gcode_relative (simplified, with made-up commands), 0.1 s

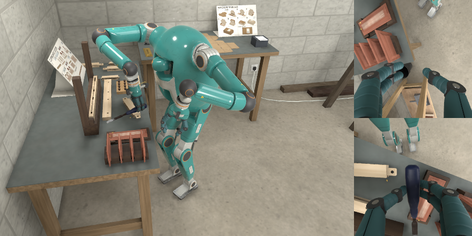R 351 45 886, -10 3 -99, 10 100 2, 20, tips 0 -19 145, 12 19 146, -12 18 146. L 394 392 952, 18 -22 -96, -61 74 -28, 39, tips 0 29 145, 12 -27 146, -12 -28 146. Base. Camera 1013 1153 1703, -53 -63 -57, -77 64 1

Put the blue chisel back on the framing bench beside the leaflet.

T1 G91 G1 X1.3 Y-17.1 Z3.0 A0.3 B-0.6 C5.7 S5.9
T2 G91 G1 X0.0 Y0.0 Z0.0 A0.0 B0.0 C0.0 S39.3
